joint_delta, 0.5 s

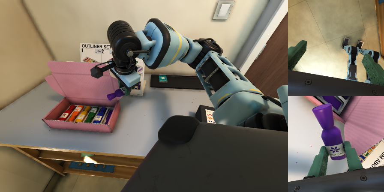R joints 132 60 -80 125 -96 103 -19, 470 -292 174, 32 -16 -93, 93 -12 34, 32. L joints 136 75 -78 129 -70 108 -123, 363 340 186, 0 0 -100, 0 -100 0, 110. Torso joints 342. Base. Head -52 40. Camera 188 -67 432, 48 -60 -64, -78 -62 0

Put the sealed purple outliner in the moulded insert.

R440316430293466495101494 L501500500501501500501500 B500500500 E500500
